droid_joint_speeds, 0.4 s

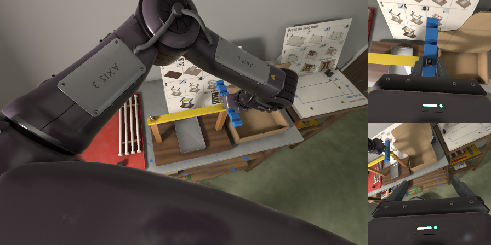R joints 71 132 -88 110 -34 44 -105, 320 -525 404, 64 42 -64, 33 -91 -26, 110. L joints 100 -16 -125 71 -73 -10 28, 557 -32 270, 49 29 -82, 50 -87 -1, 29. Torso joints 912. Base. Head 17 60. Camera 118 15 806, 47 15 -87, 30 -96 0

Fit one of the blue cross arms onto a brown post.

[0.00, 0.00, 0.00, 0.00, 0.00, 0.00, 0.00, 0.00, -0.09, 0.01, 0.02, -0.06, -0.01, -0.08, -0.04, 1.00, 0.000, 0.000, 0.000, 0.000, 0.00, 0.00]
